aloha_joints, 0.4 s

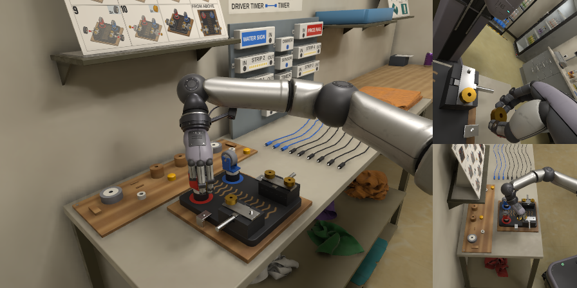R joints 102 50 84 71 -47 -99 -94, 495 -201 109, 1 0 -100, -49 87 0, 18, tips 13 23 104, 20 53 105, 5 54 105, -9 36 47. Torso joints 703. Base. Camera 247 249 426, 40 -82 -40, -91 -42 -5
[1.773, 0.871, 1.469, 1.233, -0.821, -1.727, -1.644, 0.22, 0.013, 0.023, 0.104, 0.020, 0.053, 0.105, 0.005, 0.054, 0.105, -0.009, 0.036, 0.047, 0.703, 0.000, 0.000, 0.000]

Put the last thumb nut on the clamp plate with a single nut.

[1.914, 0.936, 1.315, 1.595, -0.827, -1.982, -2.151, 0.04, 0.013, 0.034, 0.101, 0.019, 0.048, 0.104, 0.005, 0.048, 0.103, -0.009, 0.036, 0.047, 0.703, 0.000, 0.000, 0.000]
